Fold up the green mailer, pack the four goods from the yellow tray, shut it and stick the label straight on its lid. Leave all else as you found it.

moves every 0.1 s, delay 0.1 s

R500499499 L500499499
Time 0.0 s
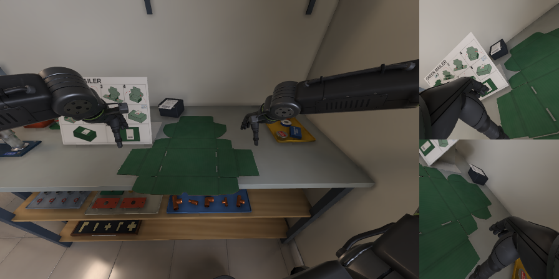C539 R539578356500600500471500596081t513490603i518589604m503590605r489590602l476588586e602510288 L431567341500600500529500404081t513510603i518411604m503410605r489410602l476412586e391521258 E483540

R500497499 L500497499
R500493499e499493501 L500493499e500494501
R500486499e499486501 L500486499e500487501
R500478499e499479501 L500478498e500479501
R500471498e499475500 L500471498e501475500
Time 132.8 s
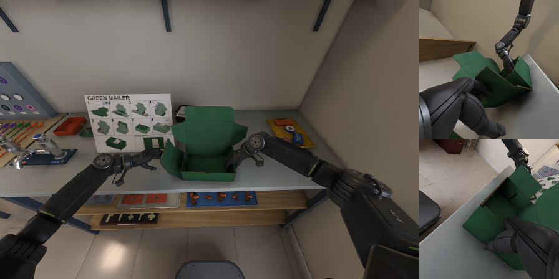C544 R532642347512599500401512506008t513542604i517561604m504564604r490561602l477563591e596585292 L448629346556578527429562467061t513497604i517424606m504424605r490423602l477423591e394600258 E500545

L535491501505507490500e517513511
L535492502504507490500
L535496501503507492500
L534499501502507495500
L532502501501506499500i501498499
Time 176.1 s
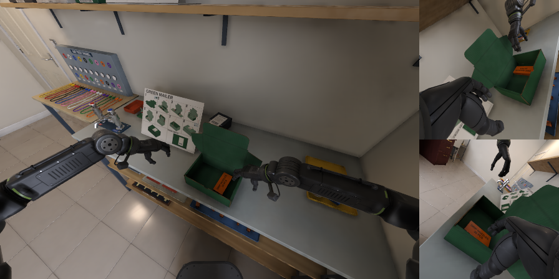C544 R543632320495600503419494558075t512495604i520583605m506583606r492534555l482533550e623573263 L451613341514599510417517447048t513491604i518430605m503430605r489429602l477428592e382574265 E500545

R565500480500505500500
R566501487499505500500
R567500494499504500500
R568500500500504500500
R569499503500504500500
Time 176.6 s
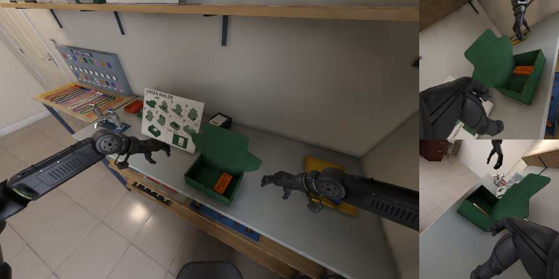C544 R571632315495600503423494563075t512495604i520583605m506583606r492534555l482533550e631557245 L451613341514599510417517447048t513491604i518430605m503430605r489429602l477428592e382574266 E500545

R570500504500505500500
R570499504500505499500
R569499505500505499500
R569499505500504500500
R568499505500504500500
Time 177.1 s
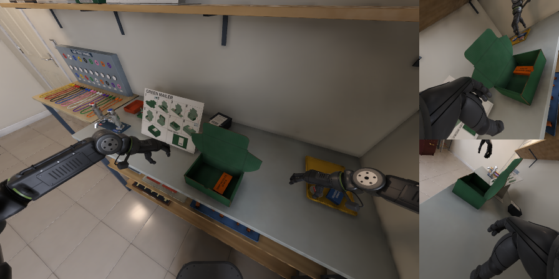C544 R601632317496600503427495568075t512495604i520583605m506583606r492534555l482533550e631551239 L451613341514599510417517447048t513491604i518430605m503430605r489429602l477428592e382574266 E500545

R568499505500504500500
R568499504501504499500
R568500504501505499500
R568500504500505499500
R565502505500505499500
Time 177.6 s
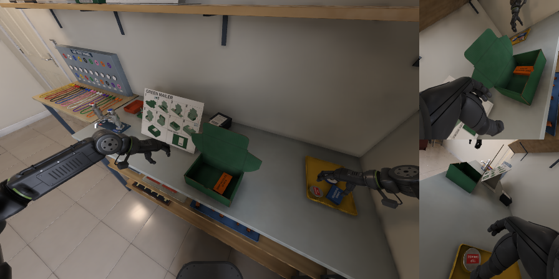C544 R631632320496600504432494573075t512495604i520583605m506583606r492534555l482533550e631553242 L451613341514599510417517447048t513491604i518430605m503430605r489429602l477428592e382574266 E500545

R555509504
R542518503500503499500
R525531501
R511538500
R502531499e494518517
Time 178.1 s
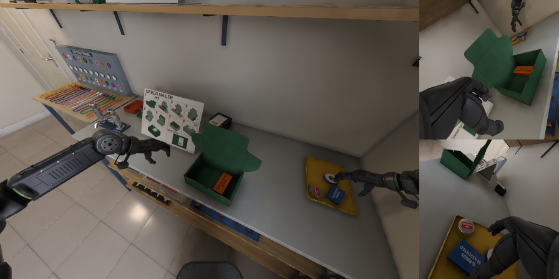C544 R648641321496600504435494576075t512495604i520583605m506583606r492534555l482533550e628564251 L451613341514599510417517447048t513491604i518430605m503430605r489429602l477428592e382574265 E500545

hold
hold
hold
hold
hold
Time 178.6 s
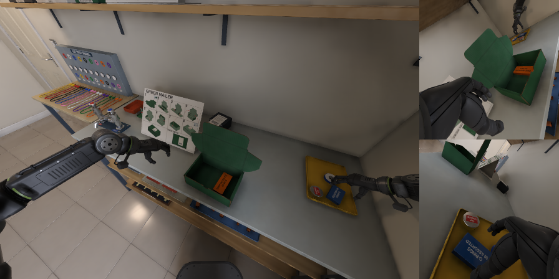C544 R648645321496600504435495576075t512495604i520583605m506583606r492534555l482533550e628566253 L451613341514599510417517447048t513491604i518430605m503430605r489429602l477428592e382574265 E500545

hold
hold
R498499499
hold
R498499499
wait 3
R499506500t500506500i500495500m499496500
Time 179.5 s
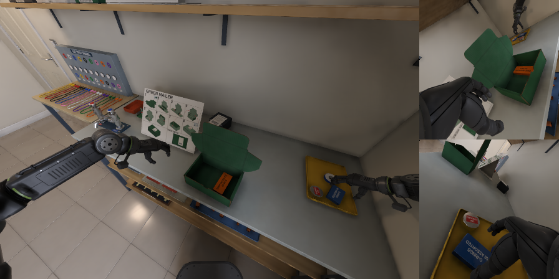C544 R648645321496600504435495576075t512495604i520583605m506583606r492534555l482533550e628566253 L451613341514599510417517447048t513491604i518430605m503430605r489429602l477428592e382574265 E500545

R499513500
R498519500t500506500i500495500m500496500e494520508
R498521500t500506500i500496500m500495500e493522509
R498522499t500506500i500495500e492524508
R498521499t500506500i500495500m500495500e491522509
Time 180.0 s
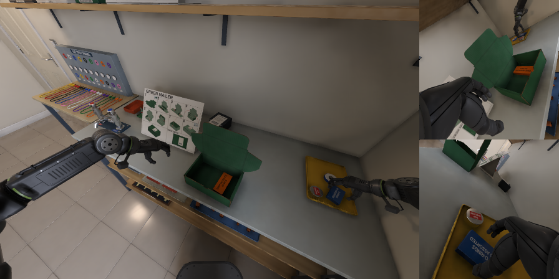C544 R648653322496600504435494576059t512505604i520575605m505576606r492534555l482533550e625573256 L451613341514599510417517447048t513491604i518430605m503430605r489429602l477428592e382574265 E500545

R499514499t500505500i500496500m500495500
Rt500505500i500495500m500495500
R499501499t500505500i500495500m500495500
Rt500505500i500495500m500495500
Rt500499500i500501500m500495500
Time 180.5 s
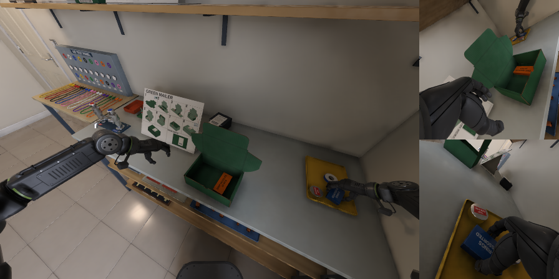C544 R647657322496600504435494576047t512510604i520569605m505570606r492534555l482533550e624576257 L451613341514599510417517447048t513491604i518430605m503430605r489429602l477428592e382574265 E500545

Rt501503500i500499500m500499499
Rt501508500i500497500m500498499r500500499l500500499
Rt501514499i499494500m500496499r500500497l501500498
Rm500495499
Rt500513498i499493499m500494499l501500498
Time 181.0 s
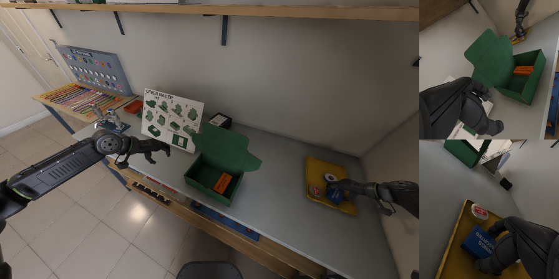C544 R647657322496600504435495576046t513511605i520569606m505569605r492534553l482533548e624576257 L451613341514599510417517447048t513491604i518430605m503430605r489429602l477428592e382574265 E500545

Rm500493499r500500498l500500498
R499494499r500500498
R499484499r500500498l500500498
R500470499
R500457499i500494500m500494499r500500498l500501498
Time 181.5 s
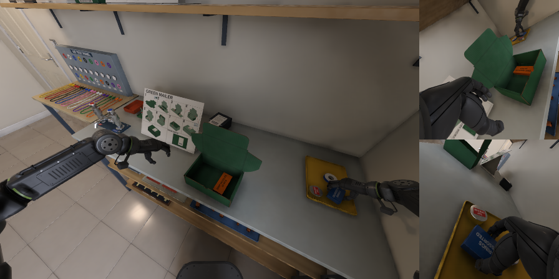C544 R647652322497600504435495576045t512511604i520569605m505569605r492533551l482533546e625573255 L451613341514599510417517447048t513491604i518430605m503430605r489429602l477428592e382574265 E500545

R497451498
R491450497
R480458496500499501500r500501498l500501498
R465469495500498501500
R450481493500496501500
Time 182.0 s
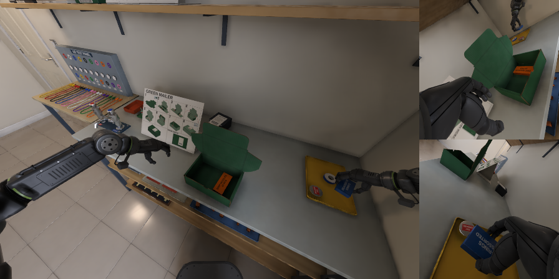C544 R642634321497600504434495575045t512511604i520569605m505569605r492534548l482535543e630558245 L451613341514599510417517447048t513491604i518430605m503430605r489429602l477428592e382574265 E500545

R438490492500496501500
R431496490500495501500r499501500
R428499490500495501500
R427500489500495501500
R427499490501495501500
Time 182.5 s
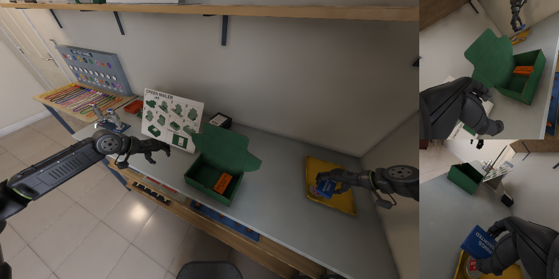C544 R614632318496600503429495571045t512511604i520569605m505569605r491535547l482535543e631549239 L451613341514599510417517447048t513491604i518430605m503430605r489429602l477428592e382574266 E500545

R427499490501495501500r500501499
R427499490500495501500
R427500490500495501500
R427499491500495501500
R428499491500496501500
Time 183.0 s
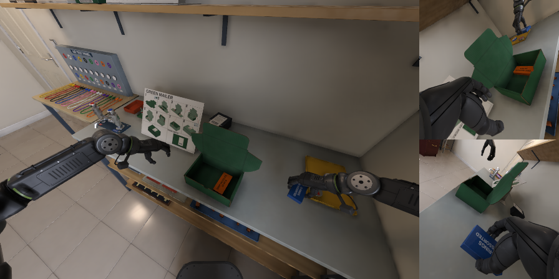C544 R583632314496600503424495565045t512511604i520569605m505569605r491536547l482535543e631551241 L451613341514599510417517447048t513491604i518430605m503430605r489429602l477428592e382574266 E500545

R428499492500496500500
R430499495501496500500
R432499502501496500500
R434499511501496501500
R436499521501496501500
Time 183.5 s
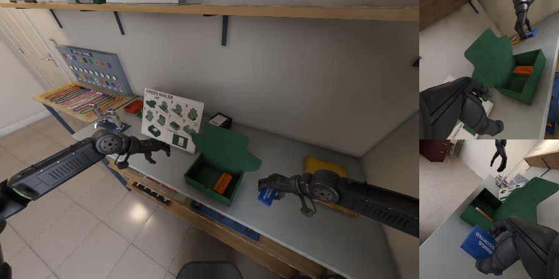C544 R554632313496600503420495560045t512511604i520569605m505569605r491536547l482535543e628569251 L451613341514599510417517447048t513491604i518430605m503430605r489429602l477428592e382574266 E500545

R438499529500496501500
R440498536500495500500
R442499538500495500500
R443500539501495500500
R451507534501496500500
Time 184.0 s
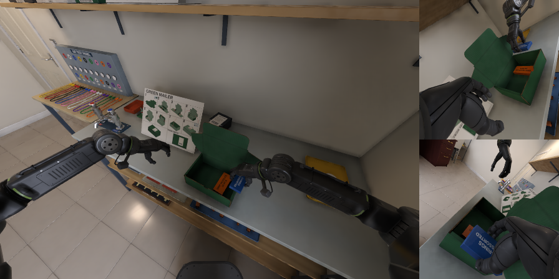C544 R528632328495600502416495555045t512511604i520569605m505569605r491536547l482535543e610590271 L451613341514599510417517447048t513491604i518430605m503430605r489429602l477428592e382574265 E500545

R463517526
R478530515
R490541506
R498544501
R501538499
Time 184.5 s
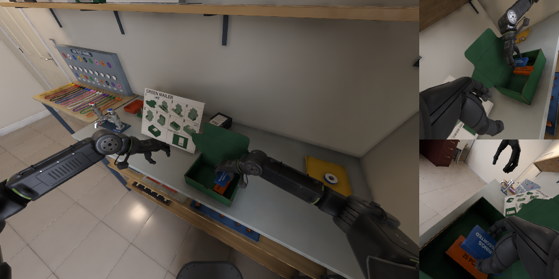C544 R517644335495600502415495553045t512511604i520569605m505569605r491536547l482535543e599599278 L452613340514599510417517447048t513491604i518430605m503430605r489429602l477428592e382574265 E500545

R502527499
R501517499
R501510499
hold
hold
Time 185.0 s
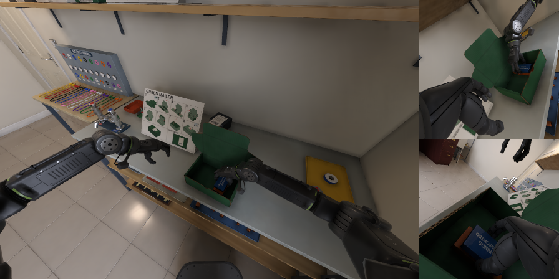C544 R518653335495600503415495553045t512511604i520569605m505569605r491536547l482535543e597601276 L452613340514599510417517447048t513491604i518430605m503430605r489429602l477428592e382574265 E500545

hold
hold
hold
R502500499
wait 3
Rt501509499i500495499m500496499
Rt500503500i500498500m500498500
Rt500499500i500501500m500501500
Rt500499500i500501500m500501500
Rt500498500i500502500m500502500
Rt500498500i500502500m500502500
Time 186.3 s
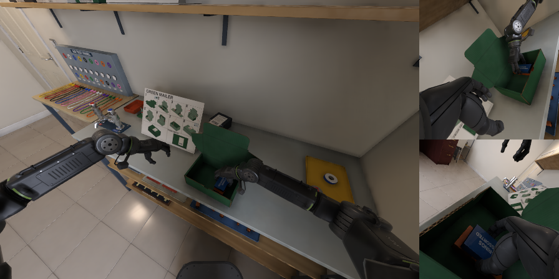C544 R518653335495600503415495553050t512509604i520572605m506572605r491536547l482535543e598601276 L452613341514599510417517447048t513491604i518430605m503430605r489429602l477428592e382574265 E500545

R501499499t500494500i500505500m500505500r500499501l500500501
Rt500489500i500510500m500510500r500498503l501498502
Rt500485500i500514500m500515500r500499505l500498504
Rm500511500l500499503
Rr500500502l500500502
Rm500501500r500500502l501500501
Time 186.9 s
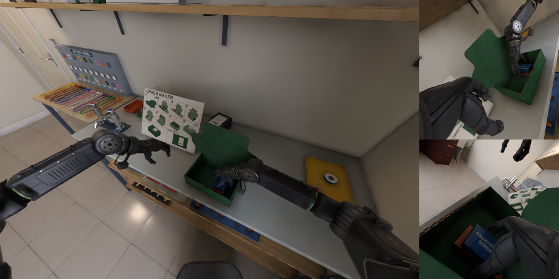C544 R518653335495600503415494553081t512492604i520586605m506587605r491534552l482533547e598601276 L452613341514599510417517447048t513491604i518430605m503430605r489429602l477428592e382574265 E500545

Rl501500501
Rr500500502l500500501
R500498499r500500502l500500501
R501488499l500500501
R501475499r500500502l500500501
R501461499l500500501
R502453497l501500501
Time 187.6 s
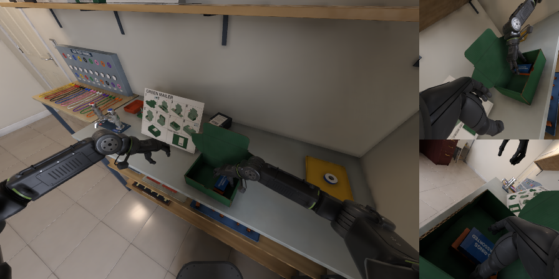C544 R518646335495600503415494553081t512492604i520586605m506587605r492534555l482533549e599599277 L452613341514599510417517447048t513491604i518430605m503430605r489429602l477428592e382574265 E500545

R511455492500503500500l501500501
R522463484500506500500
R538477475500511500500
R550489467500515500500
R558497462500518500500
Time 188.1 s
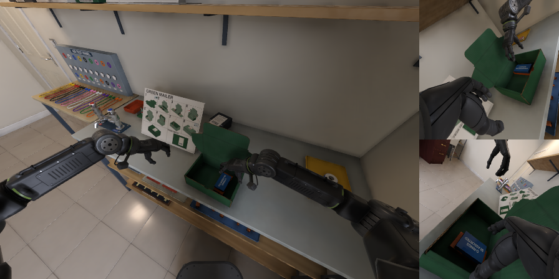C544 R529632328495600504422494562081t512492604i520586605m506587605r492534556l482533550e611592270 L452613340514599509417517447048t513491604i518430605m503430605r489429602l477428592e382574265 E500545

R561500461499519500500
R562500465499519500500
R562500472499518500500
R563500483500518500500
R565500494500518499500
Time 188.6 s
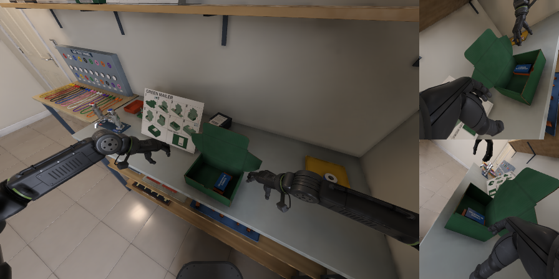C544 R555632316496600505442494581081t512492604i520586605m506587605r492534556l482533550e627572249 L451613341514599510417517447048t513491604i518430605m503430605r489429602l477428592e382574266 E500545

R566500505500519499500
R568500513500519500500
R568500518500519500500
R569499519500519500500
R569499519500519499500
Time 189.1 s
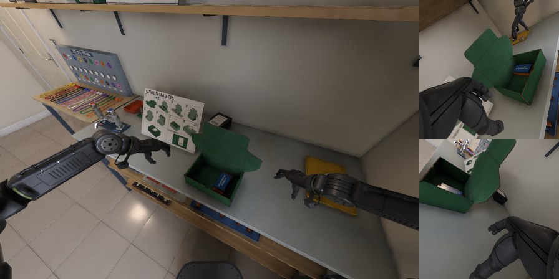C544 R584632321497600505467494594081t512492604i520586605m506587605r492534556l482533550e631554243 L451613341514599510417517447048t513491604i518430605m503430605r489429602l477428592e382574265 E500545

R569499519500519499500
R569499520500519499500
R568499520500519499500
R568499520500519499500
R568499520500519499500
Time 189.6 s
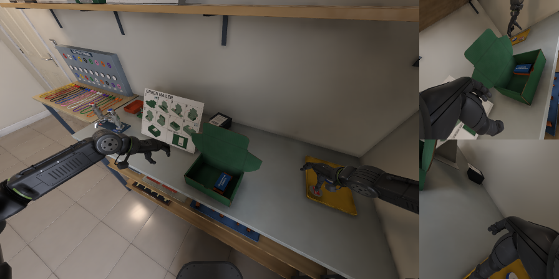C544 R614632330499600505494495600081t512492604i520586605m506587605r492534556l482533550e631550242 L451613341514599510417517447048t513491604i518430605m503430605r489429602l477428592e382574265 E500545

R568500520500519500500
R568500520500519500500
R568500520500519499500
R565502519501519499500
R555510516500516499500
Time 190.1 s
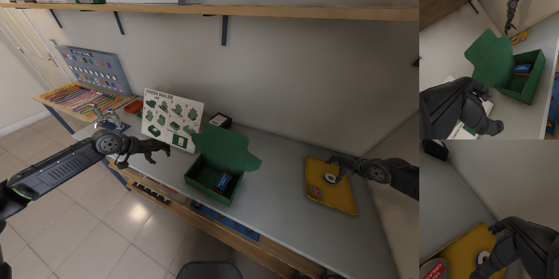C544 R643632339501600505522495597081t512492604i520586605m506587605r492534556l482533550e630560245 L451613341514599510417517447048t513491604i518430605m503430605r489429602l477428592e382574265 E500545

R542520512500512499500e491534519
R525532507500507499500
R511539503
R502532500
hold
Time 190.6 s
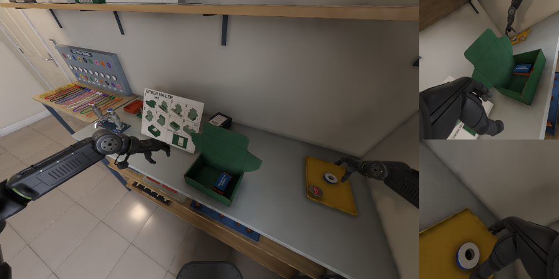C544 R655644342501600505533495594081t512492604i520586605m506587605r492534556l482533550e626573251 L451613341514599510417517447048t513491604i518430605m503430605r489429602l477428592e382574265 E500545

R498506499
hold
hold
hold
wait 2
R498498499
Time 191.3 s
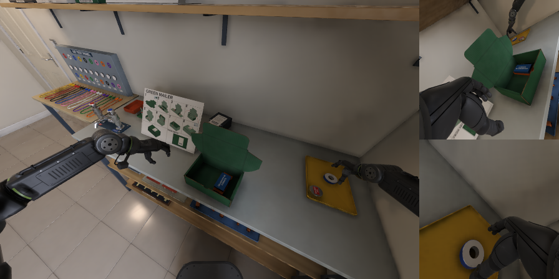C544 R655646342502600505533494594081t512492604i520586605m506587605r492534556l482533550e626574252 L451613341514599510417517447048t513491604i518430605m503430605r489429602l477428592e382574265 E500545

hold
R498498499
hold
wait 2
R499506499t500506500i500496500m500496500
R499513500i500496500
